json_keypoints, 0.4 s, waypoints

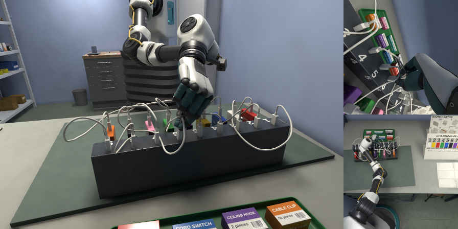R 405 -729 163, -36 -39 -85, 73 -68 0, 0, tips 15 40 125, 16 55 125, 7 44 68, -10 40 60, -21 40 55. Base. Camera 547 -1096 347, -37 84 -39, 92 40 -2
{"arm": {"points": [448.6, -683.1, 264.3, 397.7, -722.6, 162.6, 412.4, -736.3, 162.6], "thumb": [14.9, 40.2, 124.6], "index": [16.4, 55.1, 125.3], "middle": [6.5, 43.6, 67.9], "ring": [-9.8, 39.9, 60.3], "little": [-21.0, 39.6, 54.8]}, "base": [0.0, 0.0, 0.000]}

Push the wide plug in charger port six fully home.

{"arm": {"points": [447.1, -683.0, 258.6, 396.3, -722.6, 156.9, 410.9, -736.2, 156.8], "thumb": [16.9, 55.2, 118.8], "index": [18.4, 43.0, 120.5], "middle": [6.6, 44.8, 63.1], "ring": [-9.8, 40.9, 56.8], "little": [-21.6, 41.5, 50.7]}, "base": [-0.1, -0.1, 0.000]}
